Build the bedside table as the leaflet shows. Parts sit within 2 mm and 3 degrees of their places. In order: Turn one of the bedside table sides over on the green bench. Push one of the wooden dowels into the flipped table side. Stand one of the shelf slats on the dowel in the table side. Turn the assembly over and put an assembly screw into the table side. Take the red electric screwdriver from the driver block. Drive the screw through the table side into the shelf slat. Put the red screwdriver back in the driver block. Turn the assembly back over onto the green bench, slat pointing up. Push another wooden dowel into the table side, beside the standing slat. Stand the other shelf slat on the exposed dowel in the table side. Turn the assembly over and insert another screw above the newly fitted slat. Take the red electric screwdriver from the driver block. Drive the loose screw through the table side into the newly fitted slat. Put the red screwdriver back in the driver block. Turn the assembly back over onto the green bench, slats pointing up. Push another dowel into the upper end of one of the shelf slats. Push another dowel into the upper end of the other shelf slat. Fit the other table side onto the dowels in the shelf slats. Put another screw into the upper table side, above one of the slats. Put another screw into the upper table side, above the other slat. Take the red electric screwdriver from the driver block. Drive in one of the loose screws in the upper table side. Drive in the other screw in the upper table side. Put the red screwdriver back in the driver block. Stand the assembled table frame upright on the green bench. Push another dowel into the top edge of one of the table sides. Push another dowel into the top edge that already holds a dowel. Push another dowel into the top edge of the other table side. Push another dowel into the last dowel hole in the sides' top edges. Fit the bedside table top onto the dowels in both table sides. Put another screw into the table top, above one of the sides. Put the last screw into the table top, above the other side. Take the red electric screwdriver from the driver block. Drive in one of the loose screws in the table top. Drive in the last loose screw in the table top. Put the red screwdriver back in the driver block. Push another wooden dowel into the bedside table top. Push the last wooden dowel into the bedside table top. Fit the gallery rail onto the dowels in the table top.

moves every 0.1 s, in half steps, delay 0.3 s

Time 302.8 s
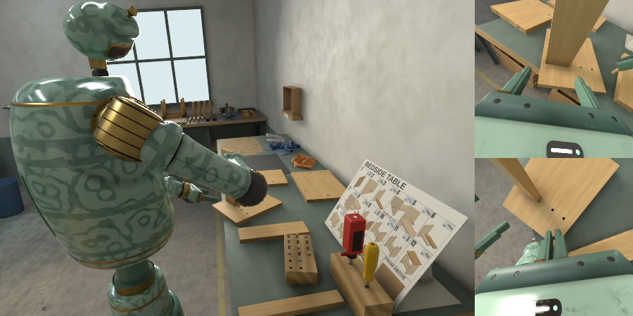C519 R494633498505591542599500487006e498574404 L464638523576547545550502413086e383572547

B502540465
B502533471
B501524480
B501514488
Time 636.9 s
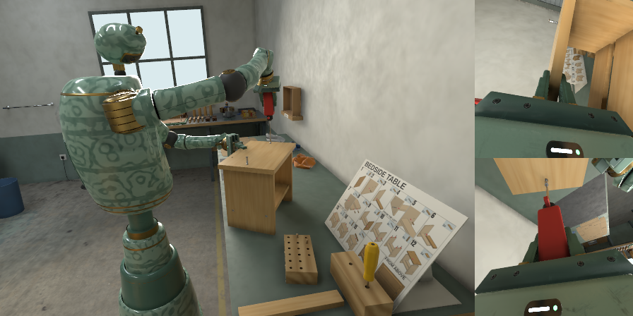C519 R534544548515587548404501529042e494515459 L504589528550500414501600501018e405587592

R499516502
R499518502
hold
hold
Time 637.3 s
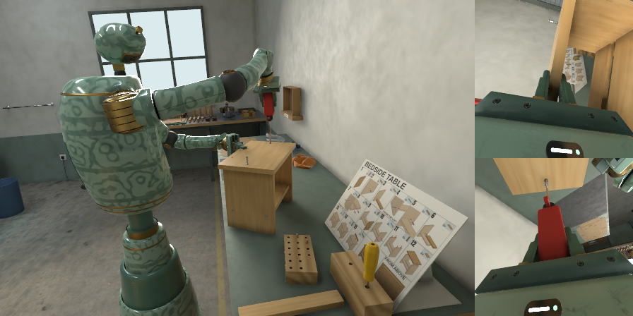C519 R534544548516587548404501529042e494515459 L504589528550500414501600501018e405587592

R501518503
hold
hold
R499514502
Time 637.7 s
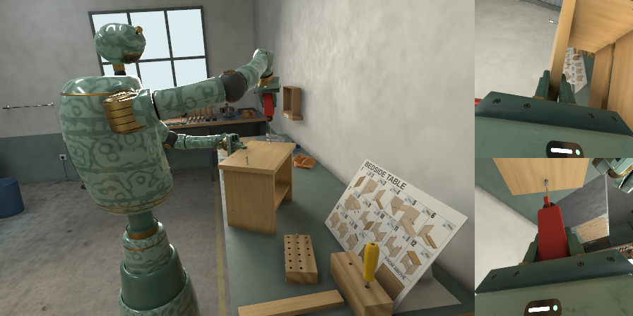C519 R534545548515587548404501528042e494516459 L504589528550500414501600501018e405587592

hold
hold
hold
hold
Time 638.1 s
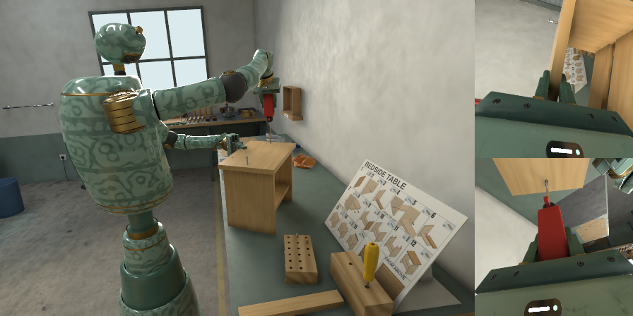C519 R534545548515587547404501528042e494516459 L504589528550500414501600501018e405587592

R500510500
R500510500
R499512502
hold
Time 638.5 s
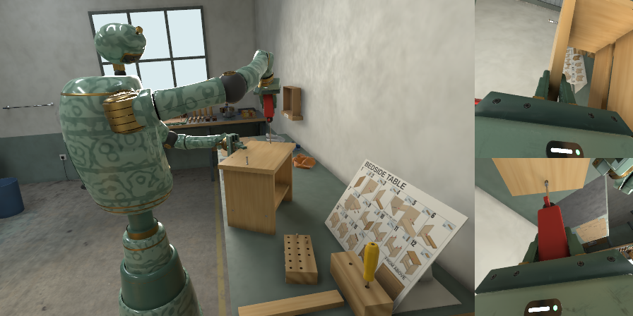C519 R534546548515587547404501528042e495516459 L504589528550500414501600501018e405587592

R499512502
hold
R500512500
R499512502
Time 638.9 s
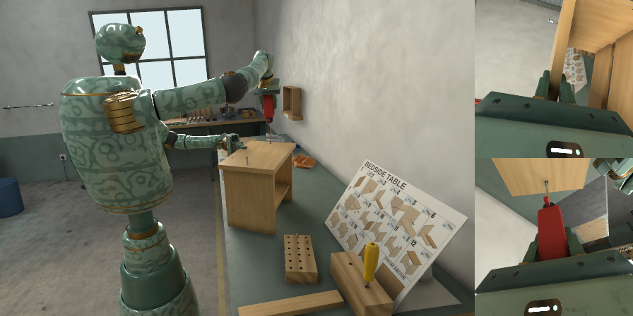C519 R534546548515587547404501528042e495517459 L504589528550500414501600501018e405587592

R499514502
R499514502
hold
R501514503
